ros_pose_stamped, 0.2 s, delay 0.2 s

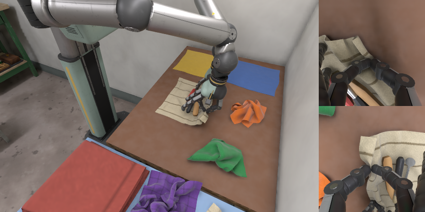R 640 -83 872, -11 0 -99, -99 -9 11, 0, tips 0 -11 145, 23 87 141, 0 6 147, -23 87 141. L 625 83 820, 0 1 -100, 89 -46 0, 0, tips 0 5 145, 23 -78 145, 0 -7 147, -23 -78 145. Base. Camera 726 -655 1429, -34 63 -70, 89 45 -2
right_pose: {position: {x: 0.6401, y: -0.0831, z: 0.8718}, orientation: {x: 0.737, y: -0.673, z: -0.041, w: 0.039}}
right_gripper: {position: 0.0000}
right_thumb: {thumb_x: 0.0000, thumb_y: -0.0107, thumb_z: 0.1448}
right_index: {index_x: 0.0230, index_y: 0.0869, index_z: 0.1414}
right_middle: {middle_x: 0.0000, middle_y: 0.0062, middle_z: 0.1469}
right_ring: {ring_x: -0.0230, ring_y: 0.0869, ring_z: 0.1413}
left_pose: {position: {x: 0.6247, y: 0.0832, z: 0.8197}, orientation: {x: -0.855, y: -0.518, z: -0.002, w: 0.004}}
left_gripper: {position: 0.0000}
left_thumb: {thumb_x: 0.0000, thumb_y: 0.0046, thumb_z: 0.1450}
left_index: {index_x: 0.0230, index_y: -0.0781, index_z: 0.1448}
left_middle: {middle_x: 0.0000, middle_y: -0.0069, middle_z: 0.1474}
left_ring: {ring_x: -0.0230, ring_y: -0.0776, ring_z: 0.1449}
base: {forward: 0.0000, left: 0.0000, turn_left: 0.000}

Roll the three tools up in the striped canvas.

right_pose: {position: {x: 0.6404, y: -0.0829, z: 0.8717}, orientation: {x: 0.737, y: -0.673, z: -0.041, w: 0.039}}
right_gripper: {position: 0.0003}
right_thumb: {thumb_x: 0.0000, thumb_y: 0.0058, thumb_z: 0.1369}
right_index: {index_x: 0.0230, index_y: 0.0868, index_z: 0.1414}
right_middle: {middle_x: 0.0000, middle_y: -0.0188, middle_z: 0.1330}
right_ring: {ring_x: -0.0230, ring_y: 0.0868, ring_z: 0.1414}
left_pose: {position: {x: 0.6431, y: 0.0849, z: 0.8175}, orientation: {x: -0.855, y: -0.518, z: -0.003, w: 0.003}}
left_thumb: {thumb_x: 0.0000, thumb_y: -0.0114, thumb_z: 0.1360}
left_index: {index_x: 0.0230, index_y: -0.0778, index_z: 0.1445}
left_middle: {middle_x: 0.0000, middle_y: 0.0200, middle_z: 0.1324}
left_ring: {ring_x: -0.0230, ring_y: -0.0783, ring_z: 0.1451}
base: {forward: 0.0001, left: 0.0000, turn_left: 0.000}
